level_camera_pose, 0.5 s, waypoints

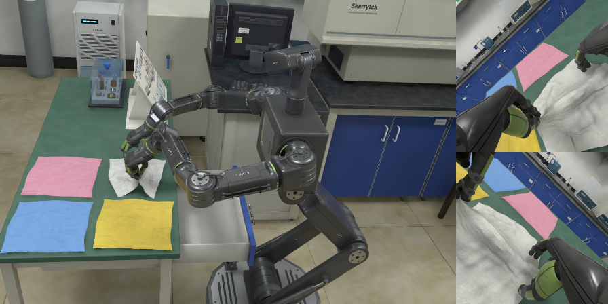R -269 1085 1578, 1 100 0, -97 1 -26, 62, tips 15 8 124, 24 85 126, 7 86 125, -10 40 66, -21 39 60. L -241 1040 1388, 0 100 1, 100 0 3, 0, tips 16 -37 124, 24 -47 125, 6 -44 124, -10 -43 56, -22 -42 51. Base. Camera 1918, 5 55 84, 100 -9 0
R433771644501600500403501474062t500500500i500500500m500500500r500500500l500500500 L440760597500600501600500503000t500500500i500500500m500500500r500500500l500500500 B500500500

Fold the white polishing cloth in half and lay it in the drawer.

R433774644501600500403501474063r500500499 Lt504467484i494515492m498513491l501501500
